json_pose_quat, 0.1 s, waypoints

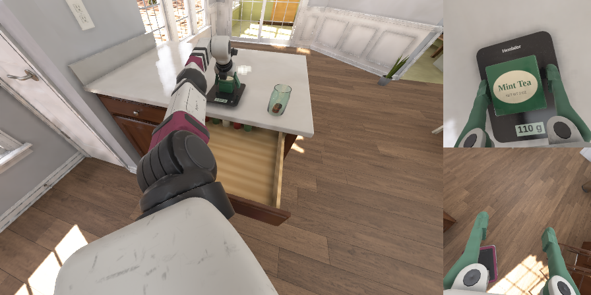R 299 -298 1187, 63 -26 -73, -34 -94 5, 100. L 443 703 965, 33 34 -88, 71 -70 0, 100. Camera 85 69 1333, 29 57 -77, 89 -46 0
{"right": {"position": [0.299, -0.298, 1.187], "rotation": [0.084, 0.918, -0.151, 0.357], "gripper": 0.100}, "left": {"position": [0.443, 0.703, 0.965], "rotation": [0.094, -0.895, -0.374, -0.223], "gripper": 0.100}}

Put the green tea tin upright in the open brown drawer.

{"left": {"position": [0.443, 0.703, 0.966], "gripper": 0.060}}
